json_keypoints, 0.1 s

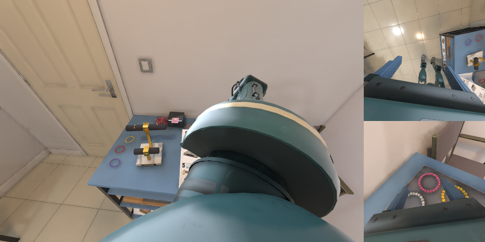R 103 -780 64, -35 -72 -60, -92 38 9, 84. L 527 218 500, 0 0 -100, 0 -100 0, 110. Base. Head -59 40. Camera 73 -73 644, 39 -66 -64, -86 -51 0
{"right": {"points": [146.0, -693.8, 135.6, 151.3, -799.7, 59.2, 55.5, -760.6, 68.9]}, "left": {"points": [526.6, 217.9, 620.4, 526.8, 152.9, 500.4, 526.6, 282.9, 500.4]}, "base": [0.0, 0.0, 0.000], "head": [-1.034, 0.691]}

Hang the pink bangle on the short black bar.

{"right": {"points": [133.2, -705.8, 117.5, 133.8, -815.9, 47.1, 41.4, -768.3, 48.5]}, "left": {"points": [526.9, 217.8, 620.2, 527.0, 152.8, 500.2, 526.9, 282.8, 500.2]}, "base": [0.0, -0.1, 0.000], "head": [-1.031, 0.691]}
